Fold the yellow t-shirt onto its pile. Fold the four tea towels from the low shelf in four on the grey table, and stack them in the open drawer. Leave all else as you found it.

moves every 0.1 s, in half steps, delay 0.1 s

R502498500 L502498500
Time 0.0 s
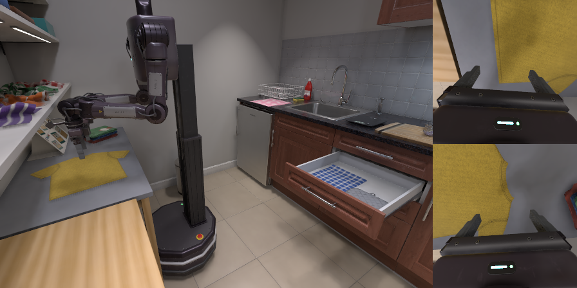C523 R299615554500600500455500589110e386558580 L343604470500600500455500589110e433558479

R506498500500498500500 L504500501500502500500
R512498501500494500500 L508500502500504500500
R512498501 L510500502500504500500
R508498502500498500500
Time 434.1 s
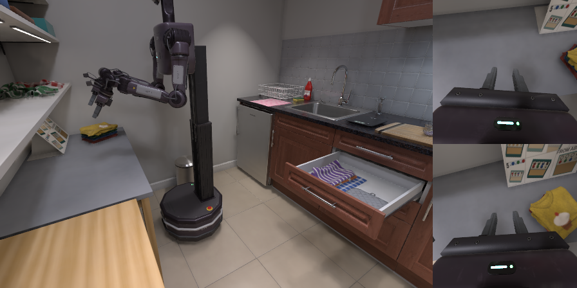C523 R299568579451582472459506591035e390555649 L331573527448583481468501595035e447555534

R492428490499490512500 L480432482503476511500
R489424487496496509500 L478430488501482511500
R483420485496500509500 L475424494498490510500
R477424484496502509500 L473418499496496509500
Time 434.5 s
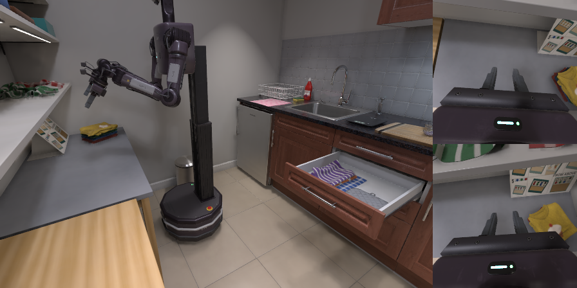C523 R297551576446577467452503588035e387554645 L326558524445579474453496588035e440551526

R474434481494500509500 L473418501496500509500
R472446479494500509500 L471424501496500509500
R469460478 L468438496494500509500
R462474478499500504500 L465454491494500509500
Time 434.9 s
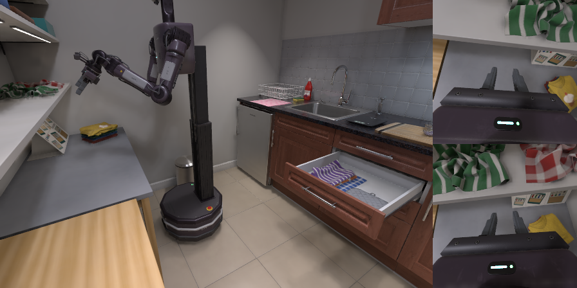C523 R290538571441573465452504588035e378552640 L319541523440574470452496588035e429547523

R457484475499500504500 L459468483
R453488474 L454478478499500504500
R453490474 L454486478
R456492477 L456490479
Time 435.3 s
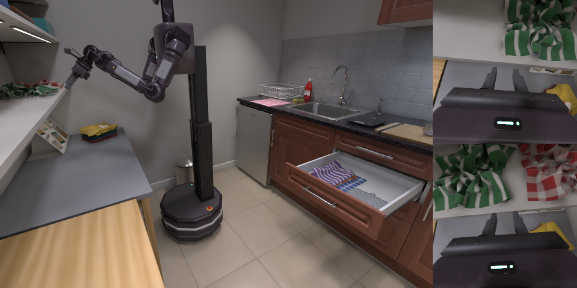C523 R279535565440572465452503588035e371547634 L309535519437571469452496588035e421543523

R464494480500500502500 L462492478500500502500
R469494482 L468492481
R479496486 L477496484
R485496492 L484496490
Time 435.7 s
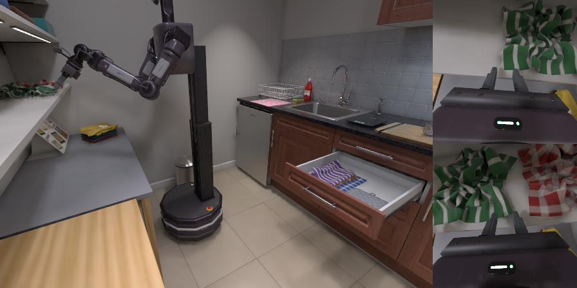C523 R271534560439571465452503588035e365543629 L300534514437571469452496588035e414540525

R493498496 L493498494
hold
R504498501
hold
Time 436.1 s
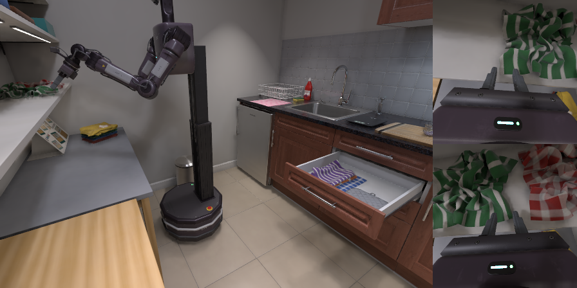C523 R269534559439571464452503588035e364541628 L298534513437571469452496588035e412539525

hold
hold
R501500502
hold
hold
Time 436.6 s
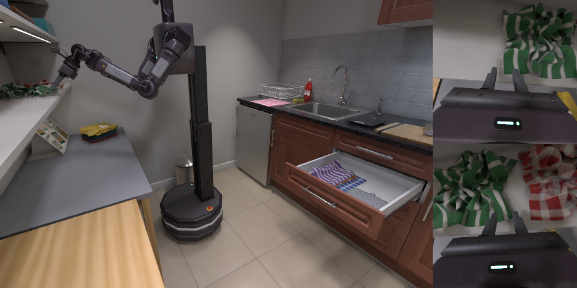C523 R269534559439571464452503588035e364541628 L298534513437571469452496588035e412539525

hold
R493508502 L491508496
R481518501500500502497 L480518489500500500497
R475522500 L474522487
R479520501 L476520488
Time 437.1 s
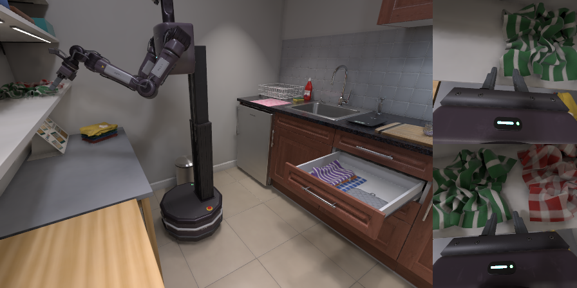C523 R267536559439571464452503588035e363541628 L296536512437571469452496588035e411539526

R489514501 L487514493
R498508501 L499508498
R504506501 L504508499
R504506501 L504506499
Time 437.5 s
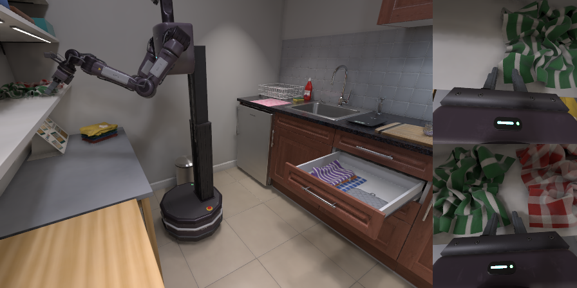C523 R263540559439571464452503588032e363541627 L292540510437571469452496588032e410538526

R502508500 L502506500
R500508500500500500495 L500506500500500500495
L500504502
R502502499500500498490 L501502504500500500495
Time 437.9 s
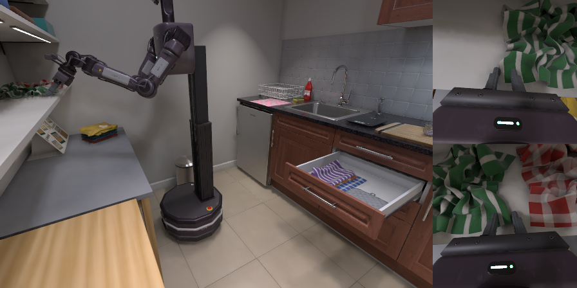C523 R263542559439570464452503588032e364541628 L292541509437571469452496588027e411538526

R505502497 L501502504
R503502497500500500494 L499502504500500500494
R503502497
R504502499500500500495 L501502504498500500495
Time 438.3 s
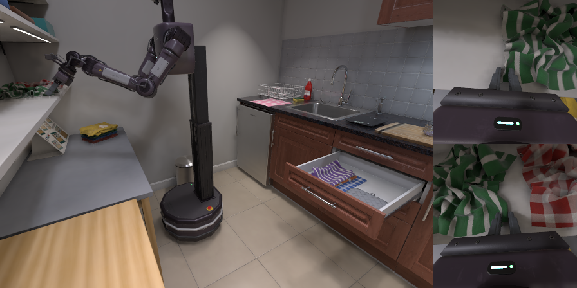C523 R264541558439570464452503588016e364541627 L292541510436570469452496588016e410538527

R505502497 L501502504
R505502497500500498495 L501502502500500500497
R505502497 L499502504
R503502497500500500494 L499502504500500498495
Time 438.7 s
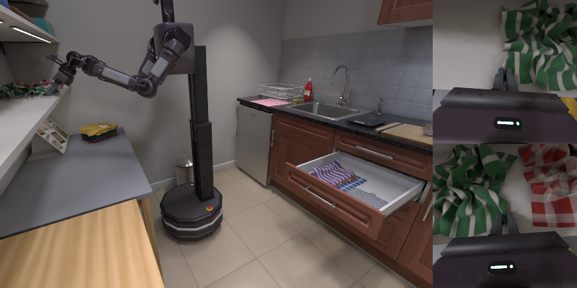C523 R264541558439570464452504588011e364541627 L292541511436570468452496588007e410538526

R503504497500500500494 L501504504
R504504499502500500495 L501504504
R504504499502500499495
R502504499500500498495
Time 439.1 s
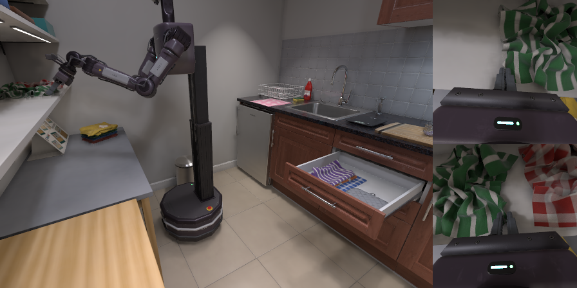C523 R264541557438570464452503588009e364541627 L291541511436570468452496588002e410538526

hold
hold
hold
Re490496508
Re484494515
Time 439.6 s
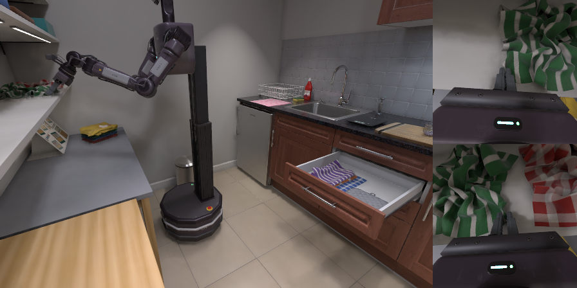C523 R264541557439570464453504588009e363541627 L291541511436570468452496588002e410538526

Re482492514
R502502500e482492514 L501502502
R507496506e490496508 L506496501
R512488509 L514486503
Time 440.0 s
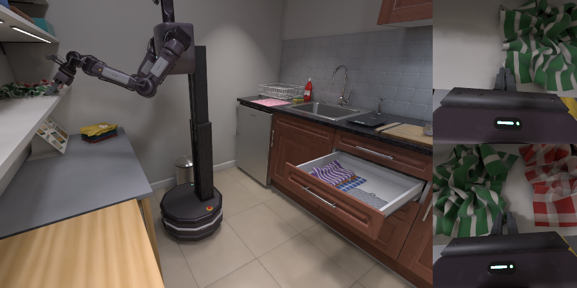C523 R264541557439570464453504588009e360540631 L291541511437570468452497588002e410538526

R523474514 L526472504
R534460521 L535458507
R539456526 L543456509
R543462525 L547462510
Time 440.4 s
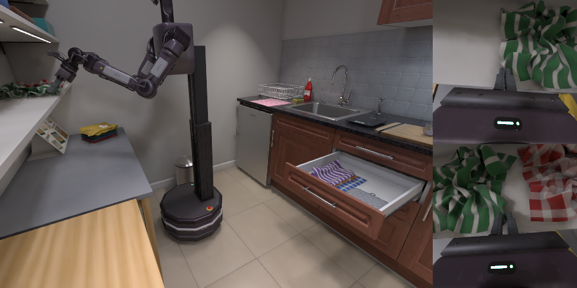C523 R268537560439571464452504588009e362542631 L295536513437571468452496588002e411539526

R543468525 L548468512
R545472526 L548472512
R546474528 L550474513
R548476529 L554476516
